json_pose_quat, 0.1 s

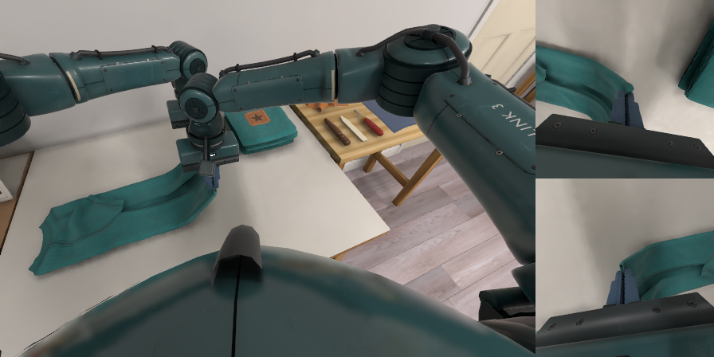R 424 89 893, -5 12 -99, -30 95 13, 3. L 560 133 892, -5 12 -99, 30 -95 -13, 4. Base. Head -6 52. Camera 105 -7 1299, 62 -6 -78, -10 -100 0
{"right": {"position": [0.424, 0.089, 0.893], "rotation": [0.017, 0.152, -0.986, -0.062], "gripper": 0.003}, "left": {"position": [0.560, 0.133, 0.892], "rotation": [0.065, -0.986, -0.152, 0.014], "gripper": 0.004}, "base": [0.000, 0.000, 0.000], "head": [-0.098, 0.901]}

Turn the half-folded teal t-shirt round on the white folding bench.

{"right": {"position": [0.421, 0.096, 0.918], "rotation": [0.016, 0.157, -0.986, -0.048], "gripper": 0.000}, "left": {"position": [0.555, 0.140, 0.917], "rotation": [0.050, -0.986, -0.157, 0.009], "gripper": 0.000}}
